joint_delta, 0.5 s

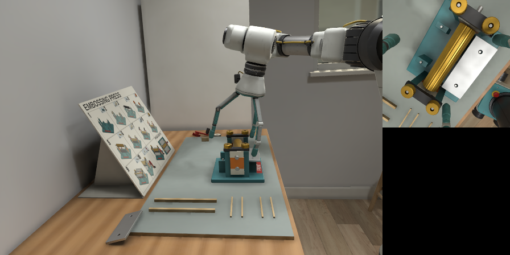R joints 102 63 -89 133 -98 96 77, 409 -225 109, 21 -13 -97, -96 13 -23, 153, tips 0 -83 200, 71 42 199, -72 42 200. Torso joints 278. Base. Camera 556 721 379, -1 -97 -23, -100 2 -6

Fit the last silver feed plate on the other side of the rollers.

R521365521352537520486501t500500500i500500500m500500500 B500500500
